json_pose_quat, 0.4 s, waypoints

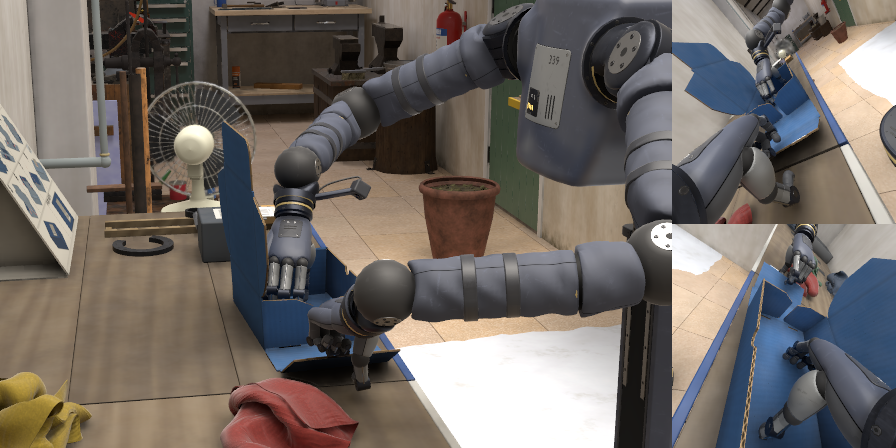R 492 -41 834, 2 3 -100, 34 94 3, 96, tips 15 -16 121, 21 97 125, 4 96 123, -12 95 121, -28 95 107. L 484 239 841, 4 -31 -95, -10 94 -31, 30, tips 16 -16 107, 16 -78 107, 6 -44 74, -10 -40 66, -21 -39 59. Base. Camera 816 1547 1372, -23 -94 -24, -97 24 0
{"right": {"position": [0.492, -0.041, 0.834], "rotation": [0.006, 0.174, 0.985, 0.014], "gripper": 0.096, "thumb": [0.015, -0.016, 0.121], "index": [0.021, 0.097, 0.125], "middle": [0.004, 0.096, 0.123], "ring": [-0.012, 0.095, 0.121], "little": [-0.028, 0.095, 0.107]}, "left": {"position": [0.484, 0.239, 0.841], "rotation": [0.010, -0.054, 0.986, -0.159], "gripper": 0.030, "thumb": [0.016, -0.016, 0.107], "index": [0.016, -0.078, 0.107], "middle": [0.006, -0.044, 0.074], "ring": [-0.010, -0.040, 0.066], "little": [-0.021, -0.039, 0.059]}, "base": [0.000, 0.000, 0.000]}

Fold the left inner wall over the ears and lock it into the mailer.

{"right": {"position": [0.491, -0.045, 0.819], "rotation": [0.000, 0.175, 0.985, 0.000], "gripper": 0.090, "thumb": [0.015, -0.009, 0.122], "index": [0.021, 0.093, 0.126], "middle": [0.003, 0.096, 0.127], "ring": [-0.012, 0.094, 0.121], "little": [-0.028, 0.096, 0.107]}, "left": {"position": [0.487, 0.217, 0.832], "rotation": [0.010, -0.054, 0.986, -0.156]}}
